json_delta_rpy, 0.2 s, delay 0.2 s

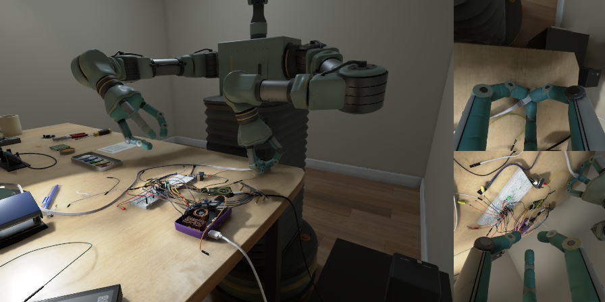R 584 30 134, -8 75 -66, -30 61 73, 32, tips 0 -25 147, 21 12 147, -21 12 147. L 343 200 4, -17 26 -95, -54 78 31, 10, tips 0 11 128, 13 -4 130, -14 -5 129. Camera 954 506 279, -77 -56 -31, -58 82 -3

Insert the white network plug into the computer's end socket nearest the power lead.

{"left": {"position": {"x": 0.1, "y": -0.3, "z": 6.4}, "grip": 0.00}}
